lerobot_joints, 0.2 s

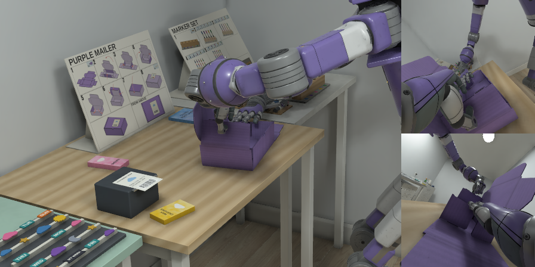R joints 55 41 -56 74 140 -55 -101, 444 -81 779, 0 63 -78, 18 76 62, 30, tips 49 104 79, 27 143 97, 4 154 102, -17 142 101. L joints 101 54 -94 92 135 -54 -82, 461 129 900, -3 -25 -97, 10 96 -26, 20, tips 17 -22 106, 17 -72 107, 6 -44 74, -10 -40 66. Torso joints 435. Base. Camera 42 1823 1548, 26 -90 -36, -96 -26 -5
{"right_j1.pos": 54.6, "right_j2.pos": 41.3, "right_j3.pos": -55.8, "right_j4.pos": 73.7, "right_j5.pos": 139.7, "right_j6.pos": -54.9, "right_j7.pos": -100.6, "right_grip.pos": 31, "right_thumb_x.pos": 49.1, "right_thumb_y.pos": 103.6, "right_thumb_z.pos": 78.8, "right_index_x.pos": 26.5, "right_index_y.pos": 143.3, "right_index_z.pos": 97.1, "right_middle_x.pos": 3.9, "right_middle_y.pos": 153.5, "right_middle_z.pos": 101.7, "right_ring_x.pos": -17.4, "right_ring_y.pos": 141.9, "right_ring_z.pos": 101.4, "left_j1.pos": 100.7, "left_j2.pos": 54.4, "left_j3.pos": -94.3, "left_j4.pos": 92.0, "left_j5.pos": 134.6, "left_j6.pos": -54.2, "left_j7.pos": -81.8, "left_grip.pos": 21, "left_thumb_x.pos": 16.7, "left_thumb_y.pos": -22.3, "left_thumb_z.pos": 105.7, "left_index_x.pos": 16.7, "left_index_y.pos": -71.7, "left_index_z.pos": 107.4, "left_middle_x.pos": 6.2, "left_middle_y.pos": -43.5, "left_middle_z.pos": 74.4, "left_ring_x.pos": -10.0, "left_ring_y.pos": -40.5, "left_ring_z.pos": 66.0, "t1.pos": 435.4, "forward.pos": 0.0, "left.pos": 0.0, "turn_left.pos": 0.0}

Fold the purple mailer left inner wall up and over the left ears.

{"right_j1.pos": 54.8, "right_j2.pos": 40.4, "right_j3.pos": -56.6, "right_j4.pos": 71.7, "right_j5.pos": 139.3, "right_j6.pos": -55.5, "right_j7.pos": -100.2, "right_grip.pos": 34, "right_thumb_x.pos": 53.3, "right_thumb_y.pos": 100.8, "right_thumb_z.pos": 81.3, "right_index_x.pos": 26.5, "right_index_y.pos": 143.3, "right_index_z.pos": 97.2, "right_middle_x.pos": 3.9, "right_middle_y.pos": 153.6, "right_middle_z.pos": 101.6, "right_ring_x.pos": -20.4, "right_ring_y.pos": 139.4, "right_ring_z.pos": 103.2, "left_j1.pos": 101.9, "left_j2.pos": 56.6, "left_j3.pos": -95.1, "left_j4.pos": 89.1, "left_j5.pos": 136.3, "left_j6.pos": -58.1, "left_j7.pos": -85.3, "left_grip.pos": 22, "left_thumb_x.pos": 16.6, "left_thumb_y.pos": -21.8, "left_thumb_z.pos": 106.4, "left_index_x.pos": 16.3, "left_index_y.pos": -71.7, "left_index_z.pos": 107.4, "left_middle_x.pos": 6.2, "left_middle_y.pos": -43.3, "left_middle_z.pos": 74.3, "left_ring_x.pos": -9.9, "left_ring_y.pos": -40.4, "left_ring_z.pos": 66.0, "t1.pos": 434.6, "forward.pos": 0.0, "left.pos": 0.0, "turn_left.pos": 0.0}
